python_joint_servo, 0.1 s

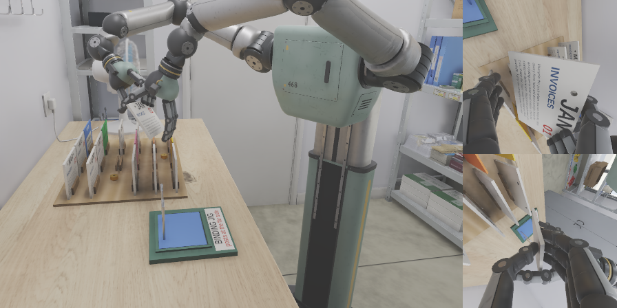R joints -38 119 28 93 -42 71 7, 499 -307 255, -13 79 -60, -61 42 68, 1, tips 0 -10 145, 23 10 146, 0 9 147, -23 9 147. L joints 120 -12 -106 81 -53 12 -42, 530 -246 219, 30 -33 -89, 52 -73 44, 126, tips 0 73 145, 23 -71 147, 0 -71 147, -23 -70 147. Torso joints 774. Base. Camera 1026 614 485, -65 -68 -34, -73 68 3
right.servo_j([-0.664, 2.072, 0.494, 1.629, -0.731, 1.231, 0.129])
right.gripper.move(0.001)
right.move_thumb(0.000, -0.010, 0.145)
right.move_index(0.023, 0.010, 0.146)
right.move_middle(0.000, 0.009, 0.147)
right.move_ring(-0.023, 0.009, 0.147)
left.servo_j([2.099, -0.211, -1.858, 1.417, -0.926, 0.208, -0.734])
left.gripper.move(0.126)
left.move_thumb(0.000, 0.073, 0.145)
left.move_index(0.023, -0.071, 0.147)
left.move_middle(0.000, -0.071, 0.147)
left.move_ring(-0.023, -0.070, 0.147)
torso.move(0.774)
base.move(0.000, 0.000, 0.000)

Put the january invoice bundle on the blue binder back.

right.servo_j([-0.662, 2.070, 0.495, 1.632, -0.731, 1.230, 0.131])
right.gripper.move(0.000)
right.move_thumb(0.000, 0.002, 0.140)
right.move_index(0.023, 0.005, 0.144)
right.move_middle(0.000, 0.002, 0.144)
right.move_ring(-0.023, 0.002, 0.144)
left.servo_j([2.135, -0.131, -1.817, 1.567, -0.918, 0.099, -0.674])
